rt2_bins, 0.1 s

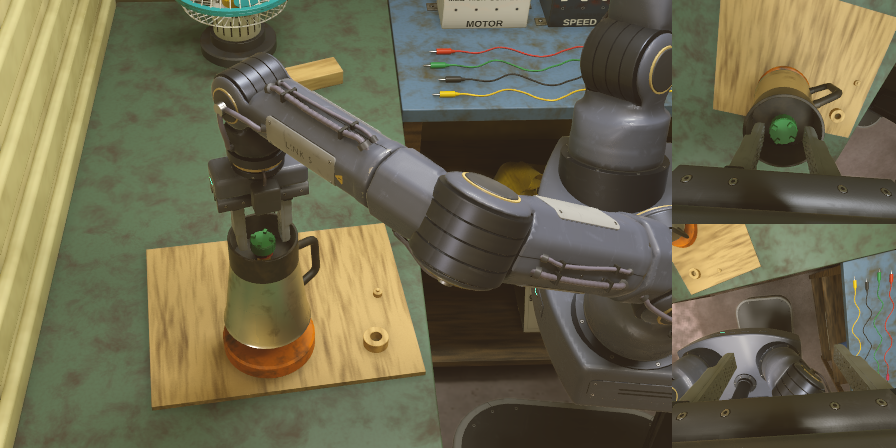R 256 -181 455, 0 0 -100, 0 -100 0, 110. L 542 149 226, 0 0 -100, -92 -39 0, 43. Base. Camera 365 1012 1108, 7 -71 -70, -99 -10 0

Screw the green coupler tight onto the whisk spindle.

0 128 128 128 128 128 128 0 128 128 141 128 128 128 154 128 128 128
